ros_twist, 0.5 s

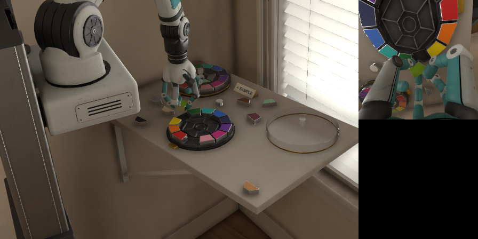R 404 308 59, 0 0 -100, -59 81 0, 29, tips 0 -23 147, 26 -9 108, 14 18 147, -12 18 146, -25 -9 108. Base. Camera -103 -1139 956, 27 80 -53, 93 -37 -8

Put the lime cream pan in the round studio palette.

twist: {linear: {x: -0.012, y: -0.026, z: -0.016}, angular: {x: -0.01, y: 0.01, z: -0.51}}
gripper: {position: 0.015}
thumb: {thumb_x: 0.000, thumb_y: 0.000, thumb_z: 0.000}
index: {index_x: 0.000, index_y: 0.000, index_z: 0.000}
middle: {middle_x: 0.000, middle_y: 0.000, middle_z: 0.000}
ring: {ring_x: 0.000, ring_y: 0.000, ring_z: 0.000}
little: {little_x: 0.000, little_y: 0.000, little_z: 0.000}
cmd_vel: {linear: {x: 0.000, y: 0.000}, angular: {z: 0.000}}
